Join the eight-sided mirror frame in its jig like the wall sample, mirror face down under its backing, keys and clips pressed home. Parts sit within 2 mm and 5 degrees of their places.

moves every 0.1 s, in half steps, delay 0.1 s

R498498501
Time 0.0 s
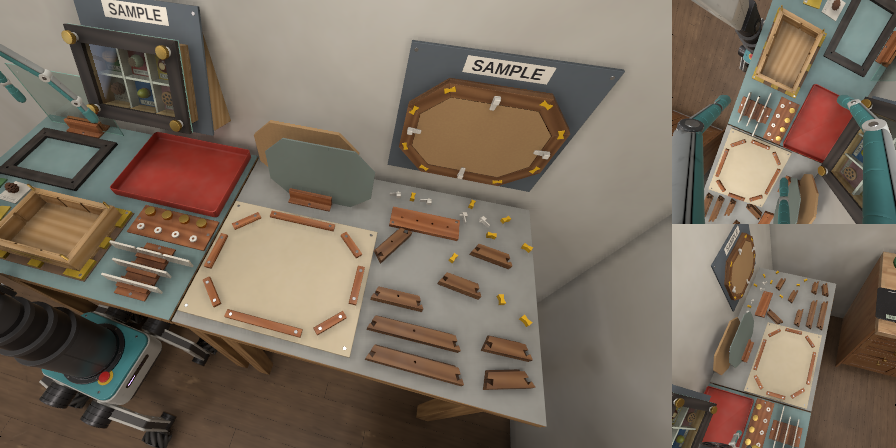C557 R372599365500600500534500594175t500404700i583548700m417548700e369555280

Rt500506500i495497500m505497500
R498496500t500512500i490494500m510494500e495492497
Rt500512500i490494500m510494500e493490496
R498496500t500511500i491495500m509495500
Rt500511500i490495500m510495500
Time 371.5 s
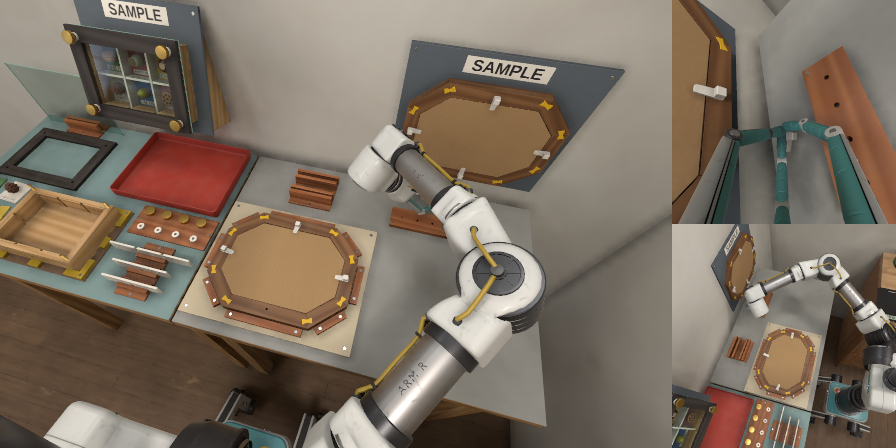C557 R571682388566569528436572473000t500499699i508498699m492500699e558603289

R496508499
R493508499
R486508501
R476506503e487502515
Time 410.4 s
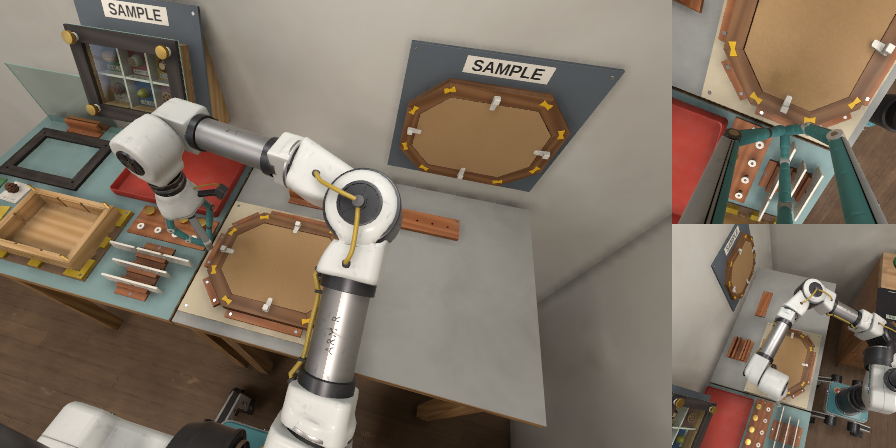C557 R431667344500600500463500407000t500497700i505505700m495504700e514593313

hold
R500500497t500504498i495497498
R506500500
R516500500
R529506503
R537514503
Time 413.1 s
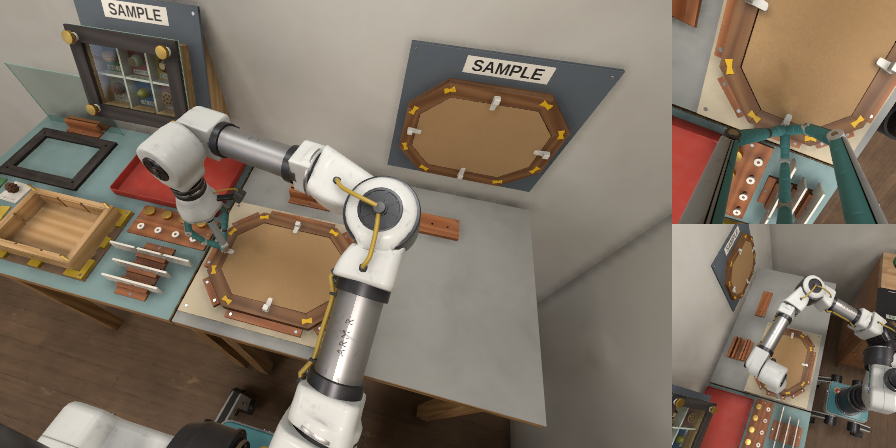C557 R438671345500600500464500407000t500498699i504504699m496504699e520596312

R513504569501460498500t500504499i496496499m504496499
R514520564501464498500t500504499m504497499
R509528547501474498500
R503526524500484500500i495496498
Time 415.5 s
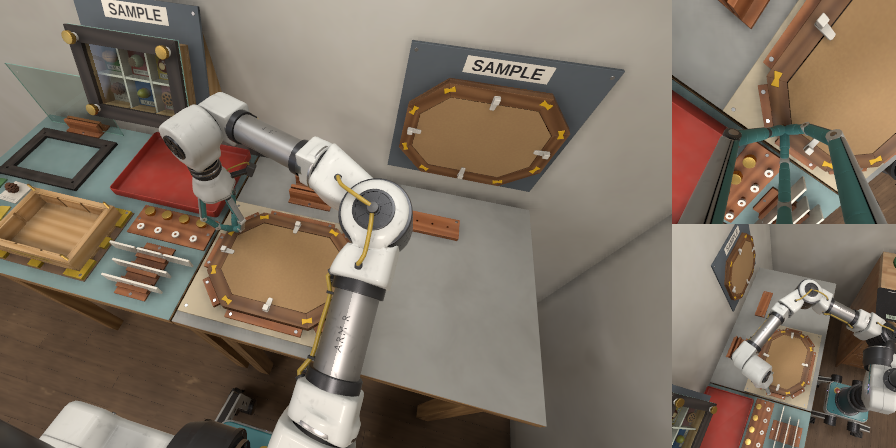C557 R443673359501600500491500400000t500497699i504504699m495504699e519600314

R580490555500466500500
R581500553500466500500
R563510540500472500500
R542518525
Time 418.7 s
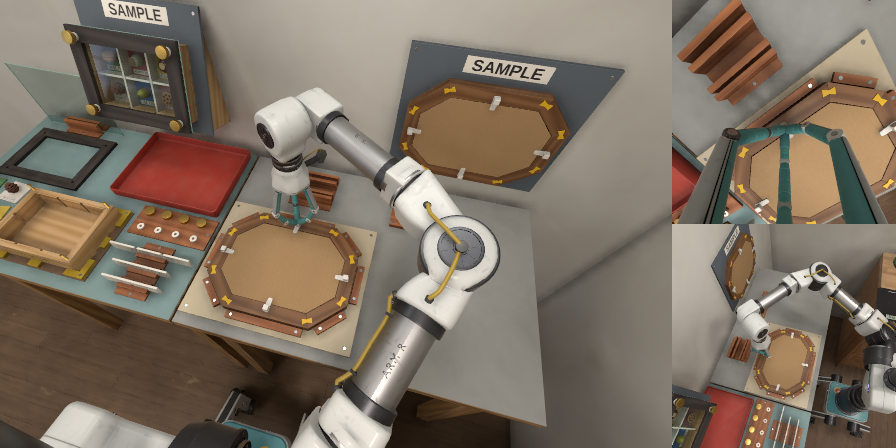C557 R482671363500600500515500401000t500496699i505504699m495504699e545604301

R497506500500486500500
R497502497500476500500
R498502499500476500500t500509497i489493496m510494496
R498500499t500514494i483489492m516490492
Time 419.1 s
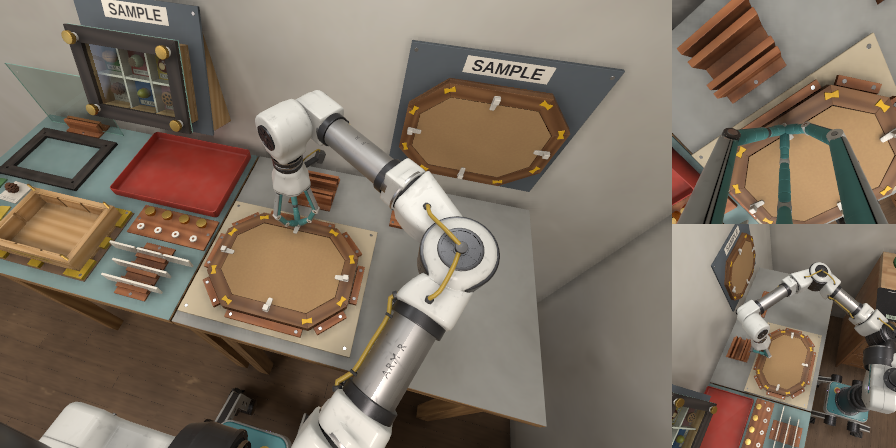C557 R482672363500600500522500402000t500496699i505504699m495504699e546605301

R498494499t500515494m517490492
R494484495500500500500t500512496i487492495m513492495
R476470482500512500500t500509497i490493496m510493496
R459462468500524500500t500510497i489492495m511492495
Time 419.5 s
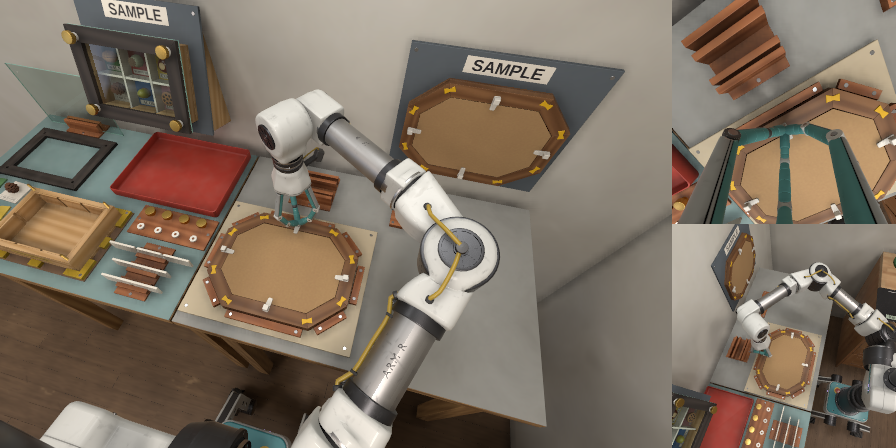C557 R481671363500600500526500403000t500497699i504504699m495504699e546605301

R461468469500524500500t500511496i487491494m513491494
R474480478t500513495i486490493m514490493
Rt500514495i484489493m516490493
R495496496t500515494i483489492m517489492
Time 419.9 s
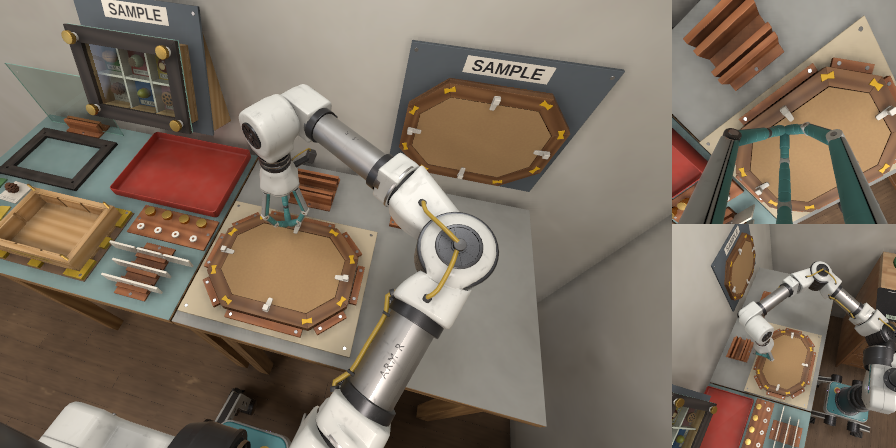C557 R476667359500600500515500401000t500497699i504504699m495504699e544602301

Rt500511496i487491494m513491494
Rt500504498i496496498m504497498
hold
Ri496497498
R500498500
R511500509
R521504518
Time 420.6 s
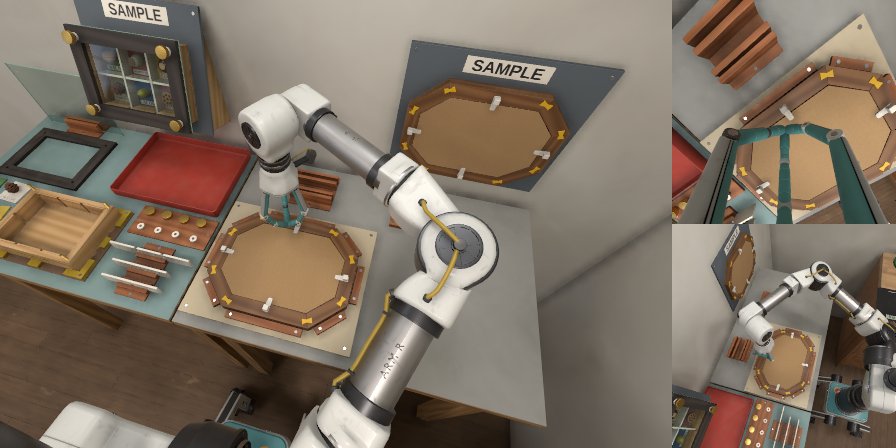C557 R476667359500600500515500401000t500496699i505505699m495504699e544602301

R527514523500500497500
R526524522
R517526514t500504498
R509522508
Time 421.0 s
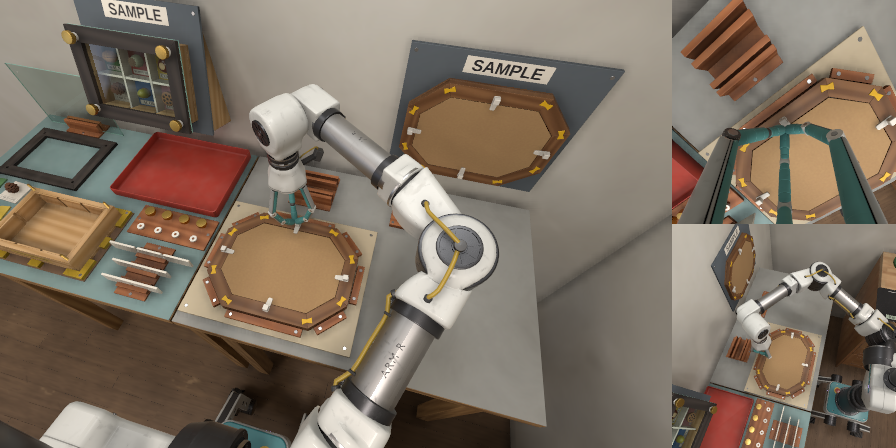C557 R480670362500600500515500401000t500496699i505505699m495504699e545603301

R503520503t500504499
R498520499
R497524497
R497528497t500507498i493495497m507495498
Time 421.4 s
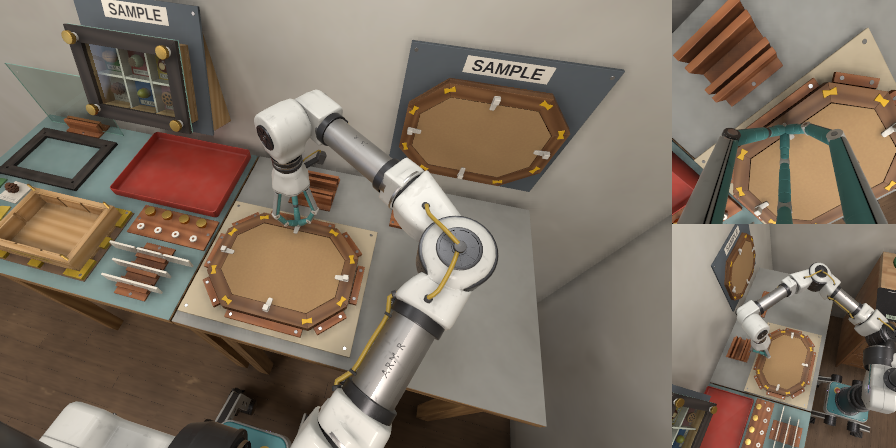C557 R481672363501600500515500401000t500496699i505505699m495504699e545605302

R498530499t500512496i486491494m513491495
R498526499t500515495i483489492m517489493
R498508499e499500502
R497492497t500515495i482488492m517488493
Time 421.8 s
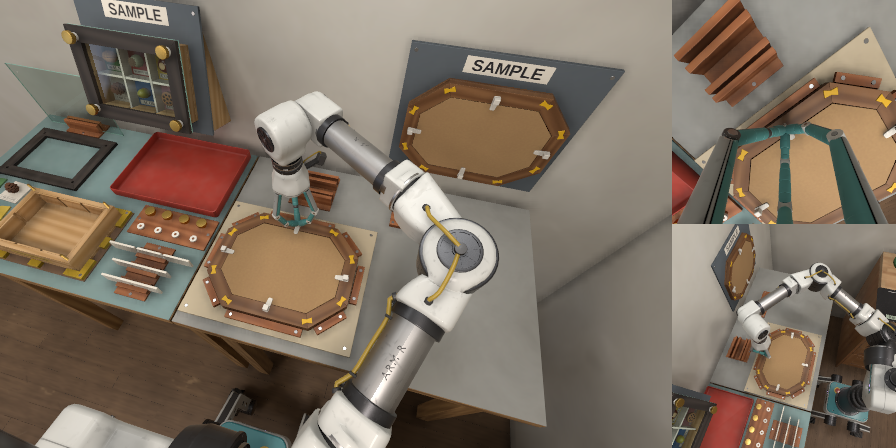C557 R481673363500600501514501401000t500497698i505505699m496504698e546605302

R497488497
hold
hold
Rt500513495i485490493m515490493
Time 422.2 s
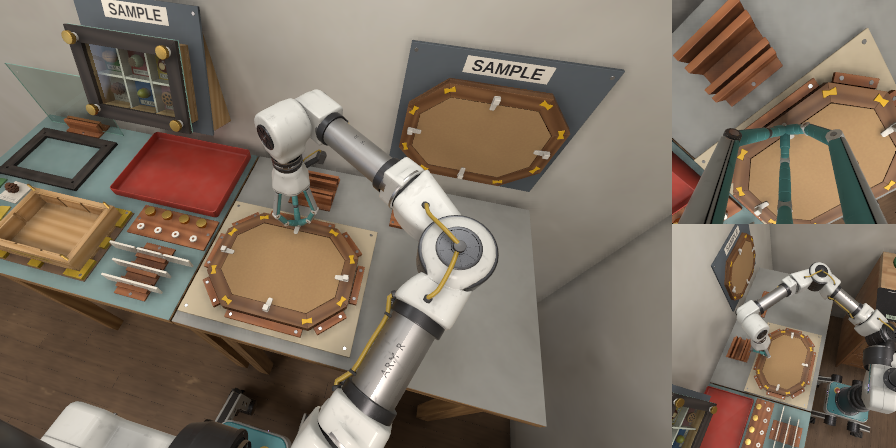C557 R482672363501600500515500401000t500498699i504504699m496504699e545604301

Rt500514494i484489492m516489492
R498496499i483488491
hold
hold
R510488495500496500500
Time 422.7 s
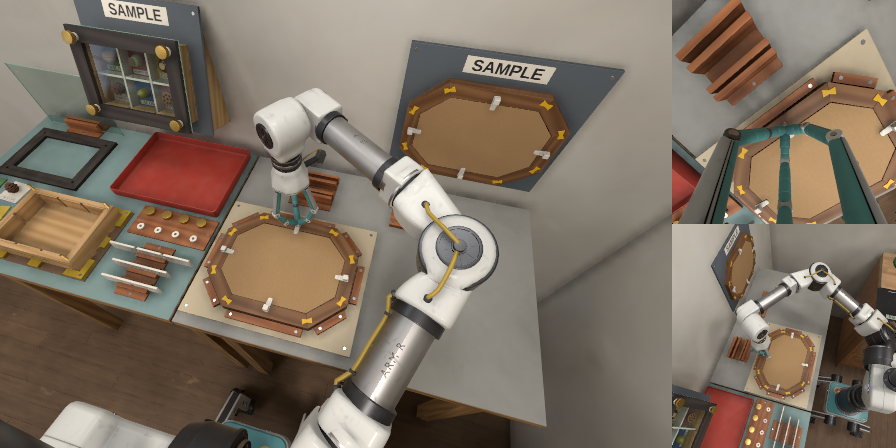C557 R481671363501600500515500401000t500497699i504504699m496504699e545604301

R526478491500490500500t500507498i492494497m507494497
R560478483500480500500t500504499i496496498m504496498
R586484476500472500500m504497498
R601500473500468500500t500504498i495497498
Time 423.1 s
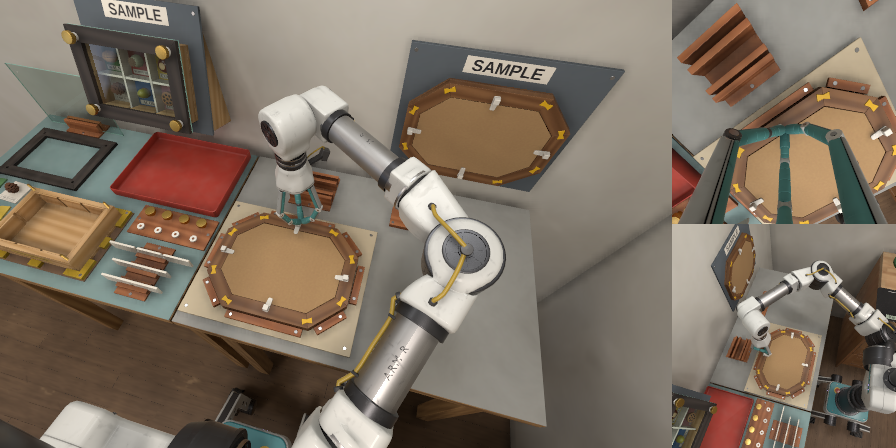C557 R485669362501600500519500402000t500497700i505504700m495504699e548603299

R599514474500468500500
R576524478500476500500
R550530485500484500500
R525526492
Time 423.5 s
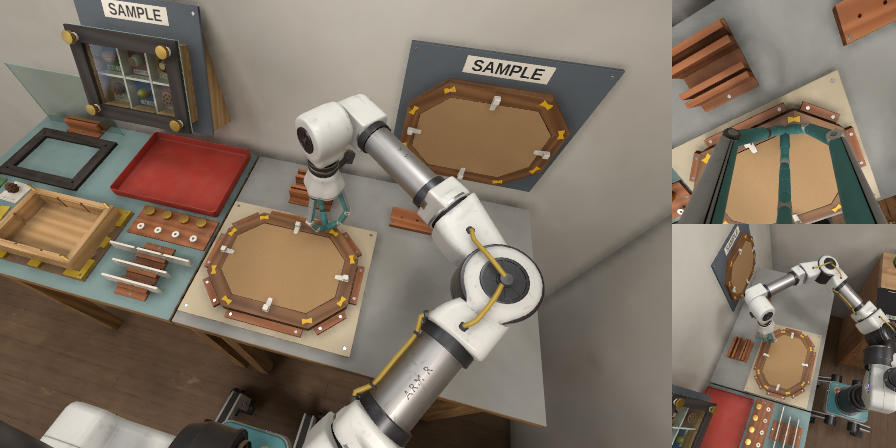C557 R501671358500600501535500406000t500496699i505505700m495505699e558607290

R508522497498496499500
R501518498
R498520499
R498524499
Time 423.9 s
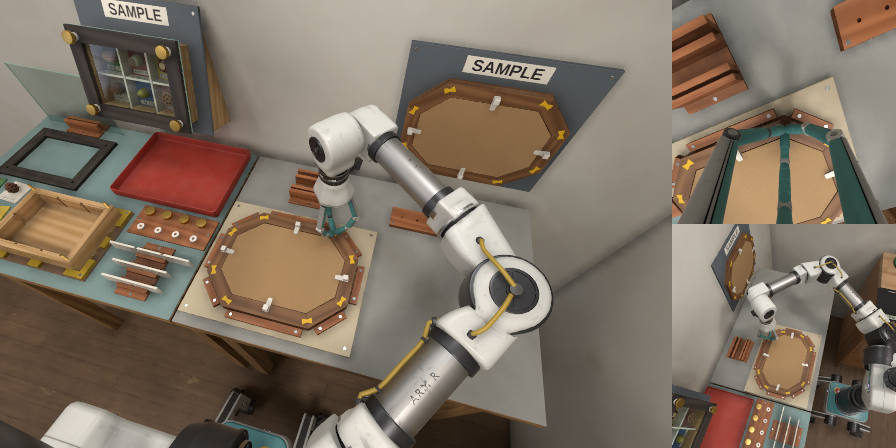C557 R504675357500600500539500408000t500496699i505505700m495505699e560609289

R497528497e504508498
R498528499t500509497i489493496m510493496e505508497
R498524499t500514495i483489493m516489493e504508498
R498506499m517489493
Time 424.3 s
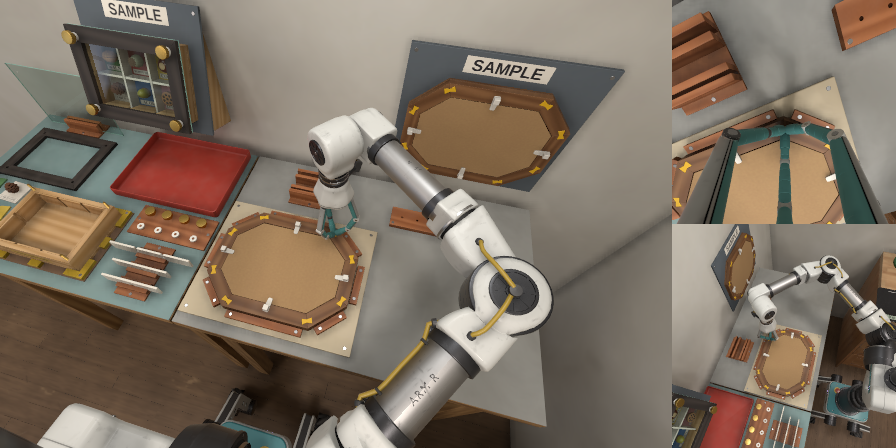C557 R504676357500600501539501408000t500497699i505505699m495505699e561609289

R498490499t500514495i483489493
R498486499t500515495
Ri483489492
hold
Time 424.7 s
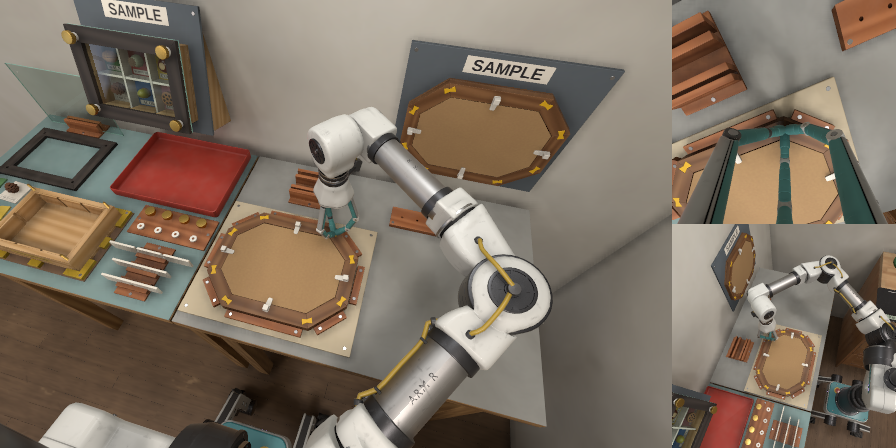C557 R504676357500600500539500408000t500497699i504504699m496504699e560609289

Rt500514494
Rm517489492
hold
R498496496
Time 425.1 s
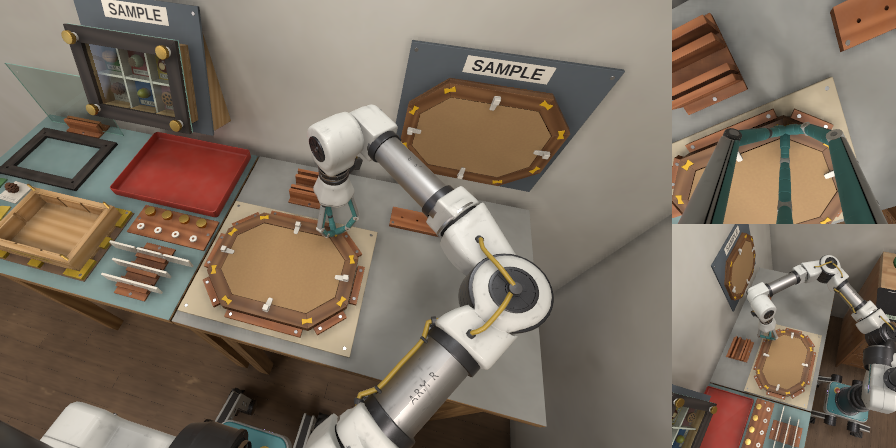C557 R504674357500600500539500408000t500498699i504504699m496504699e560608289

R503486487500496500500
R512478476500490500500t500507498i492494497m507494497
R527474452500480500500t500504499i496496498m504496498
R541478430500470500500
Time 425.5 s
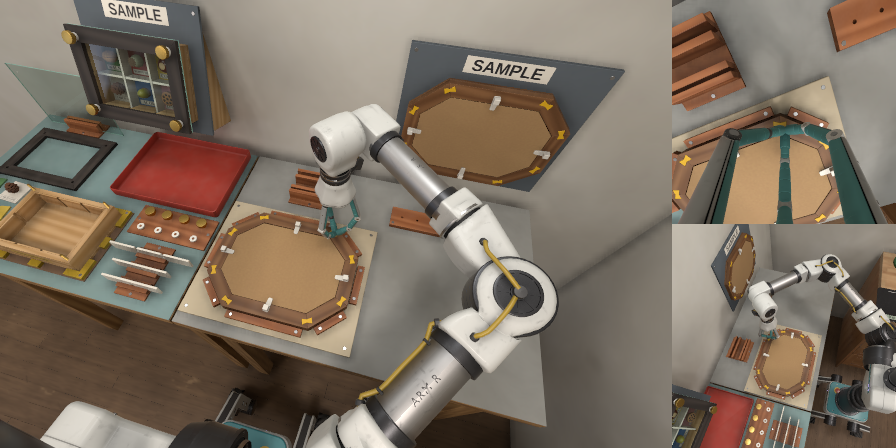C557 R506673355500600500541500409000t500497699i505505699m495504699e561608287

R550490417500464500500t500504498m504497498
R550500417500464500500
R539510436500472500500
R524516457500480500500
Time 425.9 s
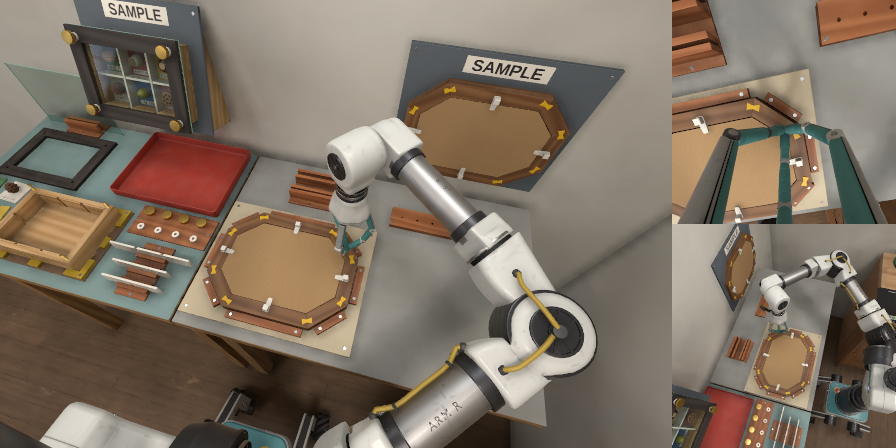C557 R513671343500600501557500418000t500496699i505504699m495505699e569609277

R511518478
R503518490i495497498
R500520494
R498520499
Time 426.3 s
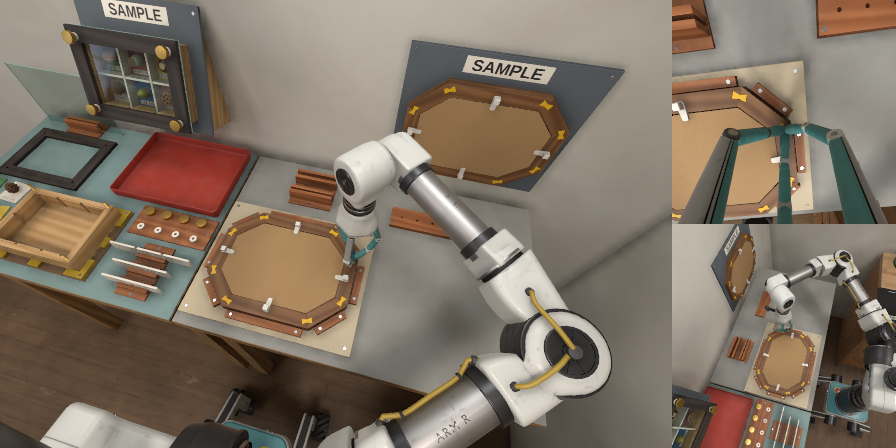C557 R516674339500600501562500422000t500496699i505505699m495505699e573612272

R498524499
R498526499t500506498i493495497m507495497
R498528499t500511496i486491494m513491495
R498524499t500514494i483488492m517489492
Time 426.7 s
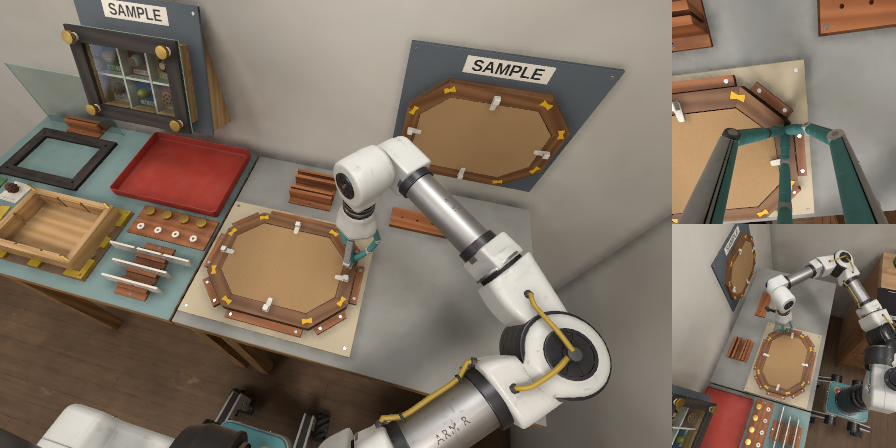C557 R516676339500600501562501422000t500497699i505505699m495505698e573613271

R498506499t500514495e501500498
R500490500m517488493e500492497
R498486499
R500486497
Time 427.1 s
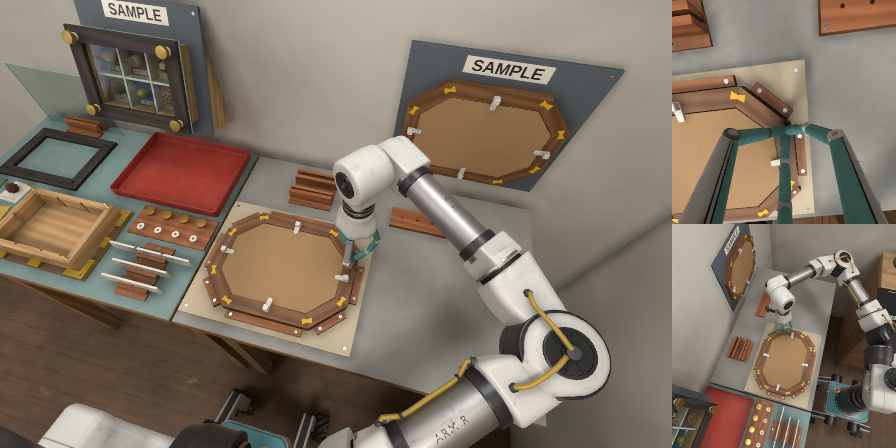C557 R516676339500600501563500422000t500498699i504504698m496504698e573612272

hold
hold
hold
hold
R493486489
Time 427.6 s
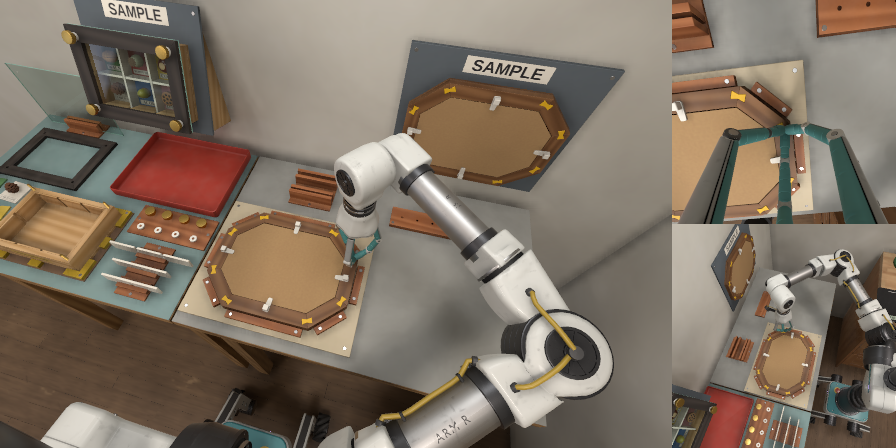C557 R516674339500600501562500422000t500497699i505504699m496504699e573611271

R488476477
R481460455t500507498i492494497m507494497
R473454433t500504499i496496499m504496499
R468460417i496497499m504497499
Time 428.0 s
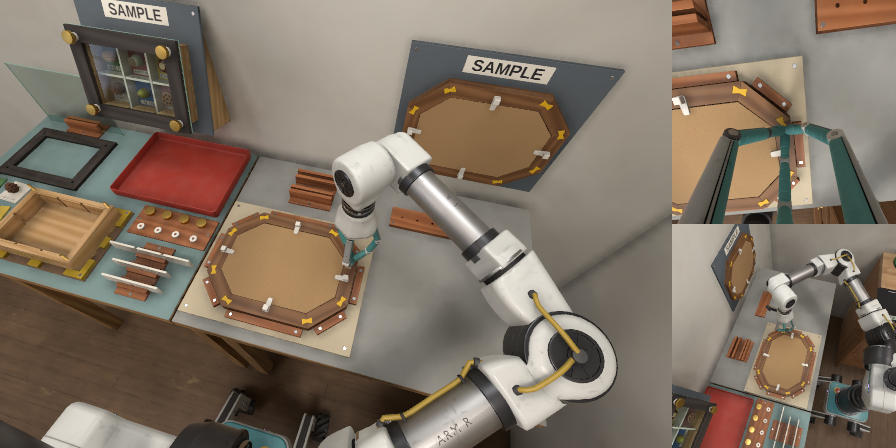C557 R515672336500600501562500422000t500497699i505504699m496504699e573610270

R466474413m504497498
R470488427
R477494446
hold
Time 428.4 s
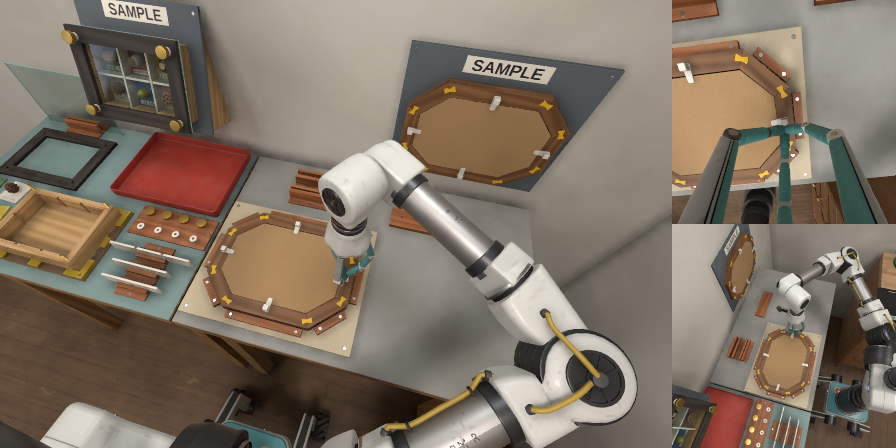C557 R510667324500600501562501422000t500496700i505504700m495505699e575609265

R493498484
hold
hold
hold
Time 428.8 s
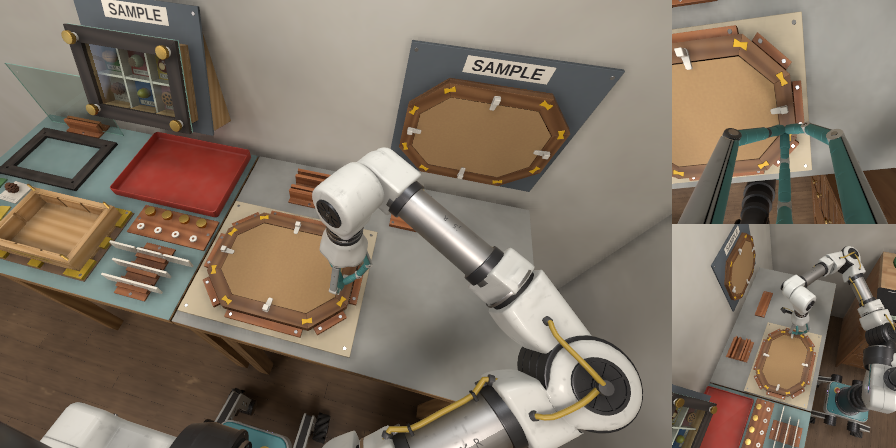C557 R509667320500600501562500422000t500496700i505504700m495505699e576609264

hold
R503502515e499498502
R507506529
R510516538
R510524535
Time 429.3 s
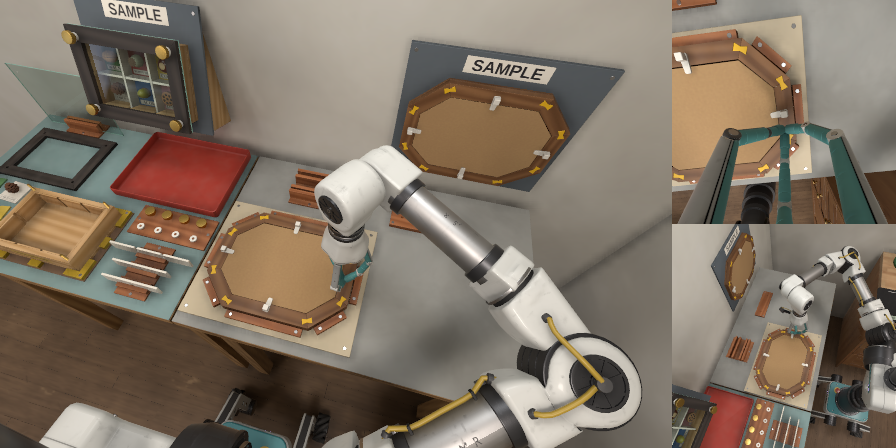C557 R509667323500600500562500422000t500496700i505504700m495505699e575609264

R507524522
R504520511
R500514503
R497510500500502500500t500504498
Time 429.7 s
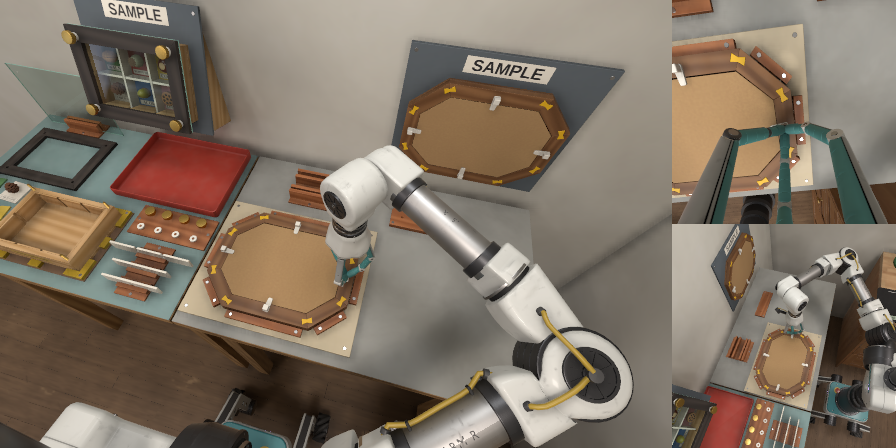C557 R511671326500600500562500422000t500496700i505504700m495505699e575610266

R497506500500512500500
R497502500500522500500
R497500497500522500500t500509496i489493495m510493495
Rt500514494i483489492m517489492
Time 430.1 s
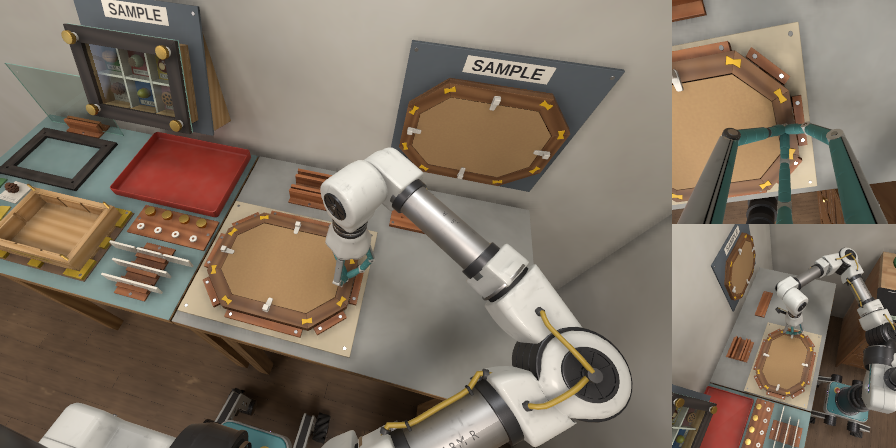C557 R511672326500600500557500418000t500496699i505504699m495504699e575611266

R497494497t500515494i483489492
R495484493500500500500
R488470474500488500500i483489492
R479460453500478500500
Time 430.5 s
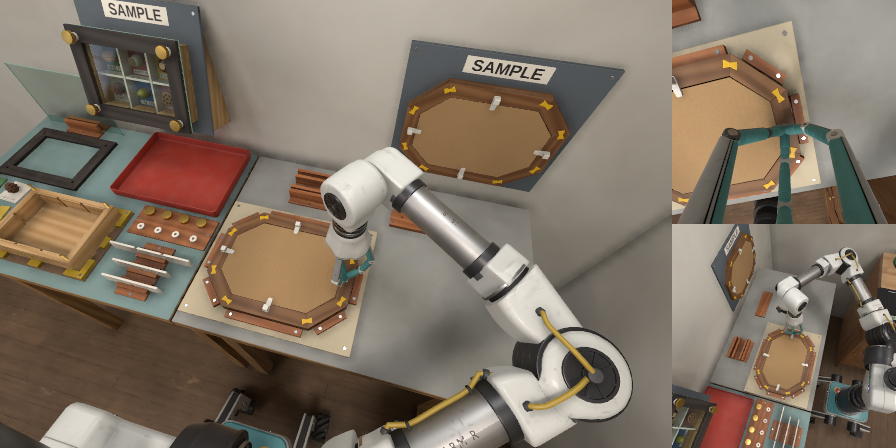C557 R511671326500600500554500416000t500497699i504504699m496504699e575611266

R481468455500478500500t500506498i493495497m507495497
R488480471t500504499i496497499m504497499
Rt500504499
R497496495498498499500
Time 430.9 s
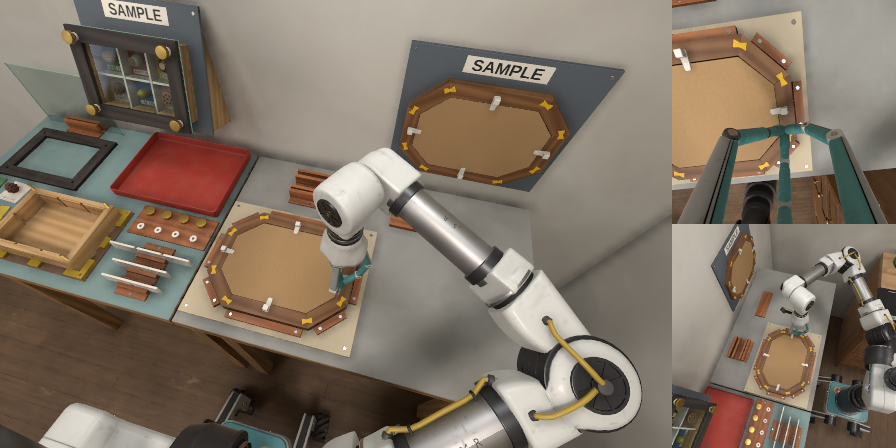C557 R509667320500600500562500422000t500496699i505504699m495504699e575609264

hold
hold
hold
hold
R503500515e501500498
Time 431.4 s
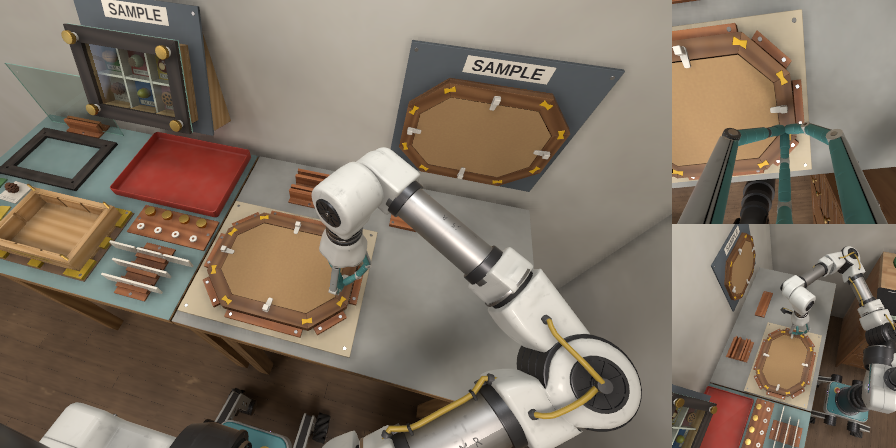C557 R508667320500600500563500422000t500496699i505504700m495504699e575609264

R508504531e498500506
R512514539
R511522536
R507524522
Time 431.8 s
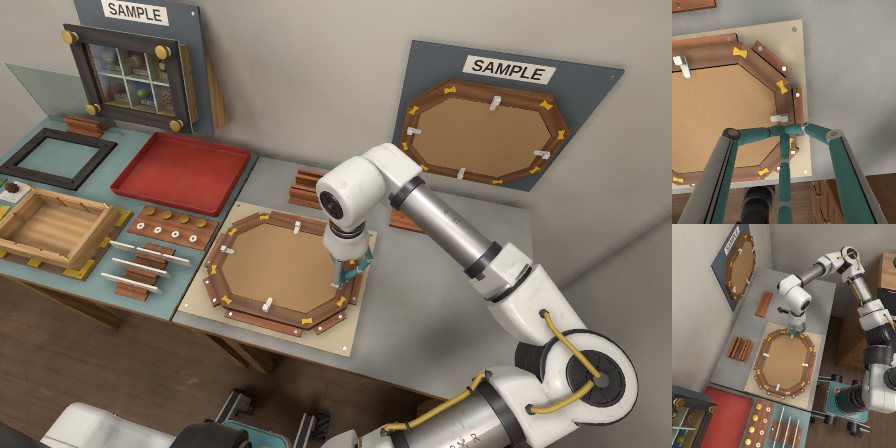C557 R510668324500600500563500422000t500496699i505504700m495504699e575609265

R504522511
R499520504
R497520500
R497522497
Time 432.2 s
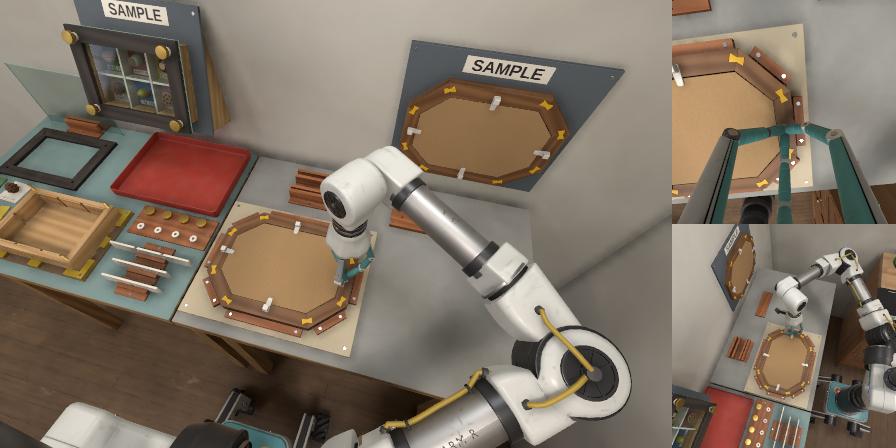C557 R511672326500600500563500422000t500496699i505504700m495504699e575611266

R497528497t500507498i493495497m507495497
R498528499t500512495i486491494m513491494
R498524499t500515494i482489492m517489492
R498506499
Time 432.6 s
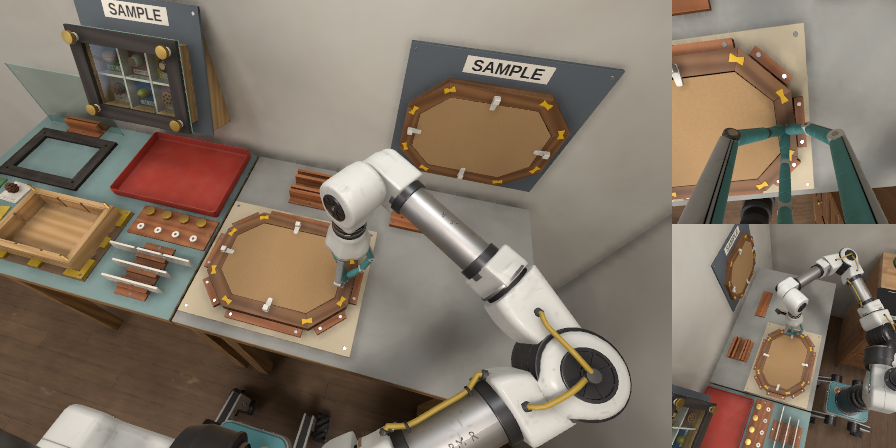C557 R511673327500600501563500422000t500497698i505505698m496505698e575611266

R498490499m516488493
R498486499
hold
hold
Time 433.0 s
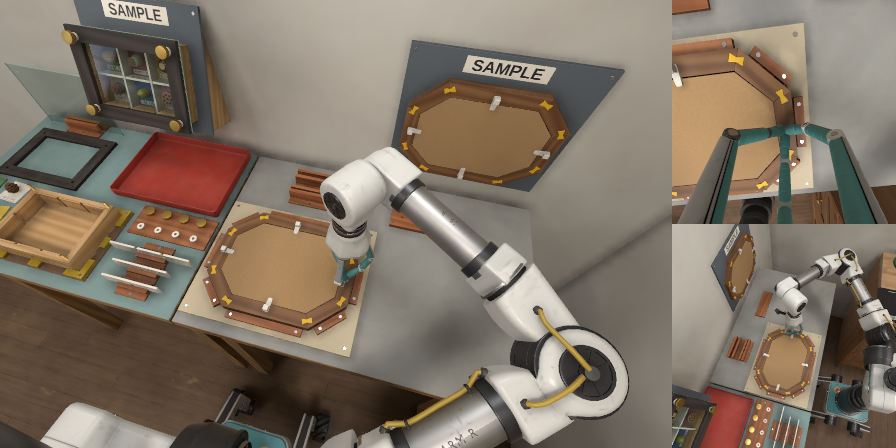C557 R511672327500600500563500422000t500497699i504504699m496504699e575611267

hold
hold
hold
R495486485500494500500
R490478468500484500500
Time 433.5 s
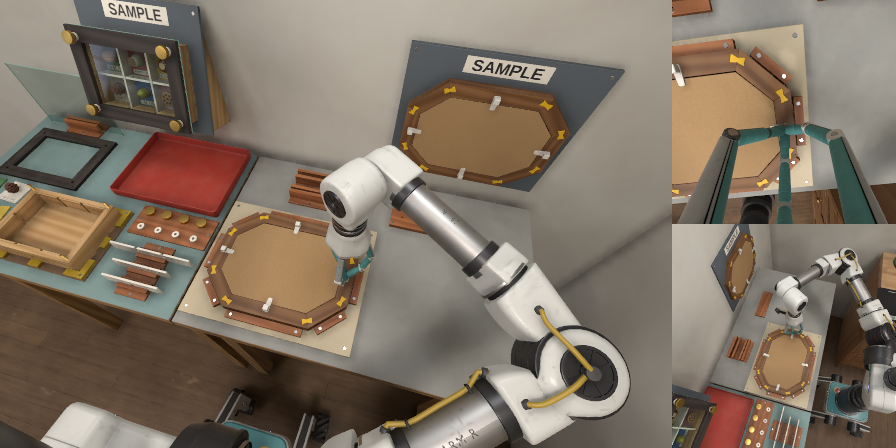C557 R511671327500600500563500422000t500497699i504504699m496504699e575611267

R486484443500470500500t500507498i493494497m507494497
R481500426501462498500t500504499i496496498m504496498e519506459
R483518433500466500500i496497499m504497499
R488526450500474500500
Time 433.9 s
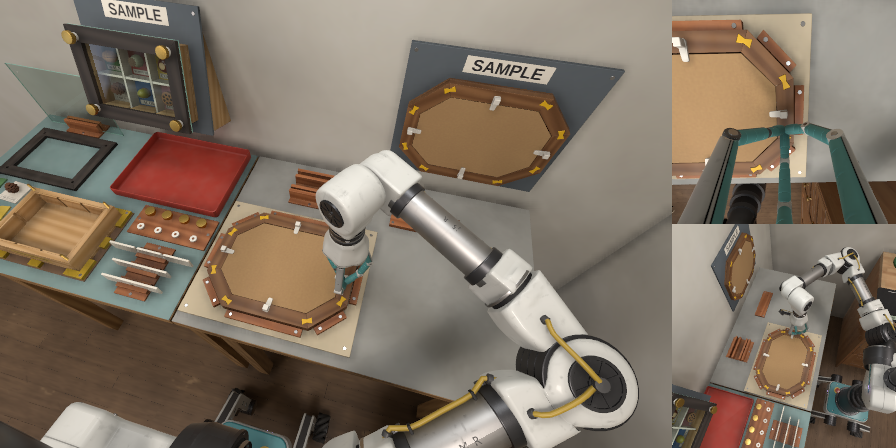C557 R509670320500600500572500431000t500496699i505504699m495504699e576611263

R491526471i495497498
R495522485
R497520495
R497520497
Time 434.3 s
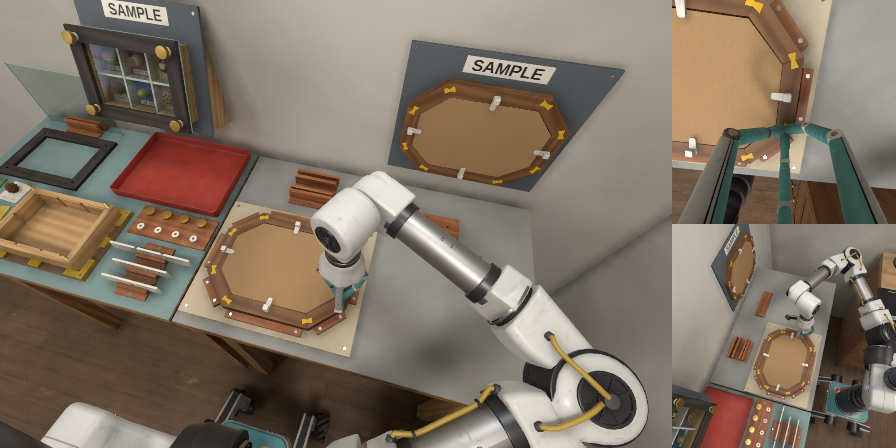C557 R508674313500600500579500439000t500496699i505504699m495505700e578612260

R498524499
R498526499
R497526500
R498522499t500506498i492495497m507495497
